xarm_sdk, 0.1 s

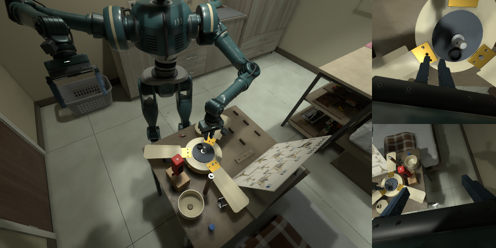R 473 -301 1238, 64 22 -74, 33 -94 1, 110. L 468 154 902, 1 1 -100, 16 -99 -1, 19. Base. Camera 932 -88 1607, -62 16 -77, 21 98 4
right.set_servo_cartesian([473.4, -300.9, 1237.7, 179.3, -42.6, 19.9])
right.set_gripper_position(850)
left.set_servo_cartesian([467.9, 154.4, 902.3, -179.4, -0.7, 8.9])
left.set_gripper_position(143)
base.move(0.0, 0.0, 0.0)

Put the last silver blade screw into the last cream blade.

right.set_servo_cartesian([473.5, -300.8, 1237.7, 179.2, -42.6, 19.9])
left.set_servo_cartesian([467.3, 207.7, 902.3, -179.2, -0.3, 11.4])
base.move(-0.1, 0.0, 0.0)
